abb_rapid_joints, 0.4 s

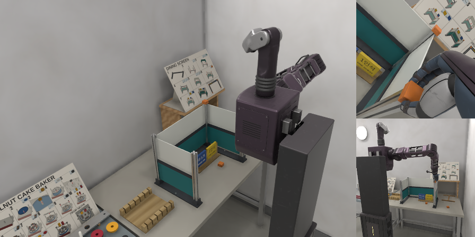R joints 43 99 -78 106 64 -17 28, 375 -459 334, 4 -2 -100, 100 0 4, 24, tips 13 21 104, 18 57 105, 4 58 105, -11 52 102, -23 54 92. Torso joints 932. Base. Camera -352 848 1157, 60 -63 -50, -75 -66 -7
MoveAbsJ [42.6,99.2,-78.4,106.3,64.0,-16.6,28.0], vmax, fine, tool0;
g_MoveTo 24.2;
Set_thumb [12.8,20.7,104.2];
Set_index [17.5,57.2,105.5];
Set_middle [3.5,57.8,105.2];
Set_ring [-10.7,52.2,101.9];
Set_little [-23.2,53.6,91.6];
Set_torso [932.5];
Set_base [0.0,0.0,0.0];

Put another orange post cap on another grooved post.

MoveAbsJ [42.6,98.5,-77.7,105.9,64.8,-17.5,27.2], vmax, fine, tool0;
g_MoveTo 9.2;
Set_thumb [13.1,34.7,101.3];
Set_index [17.8,48.0,103.2];
Set_middle [3.7,52.6,103.9];
Set_ring [-10.6,52.0,101.8];
Set_little [-23.2,53.7,91.7];
Set_base [0.1,0.0,0.0];
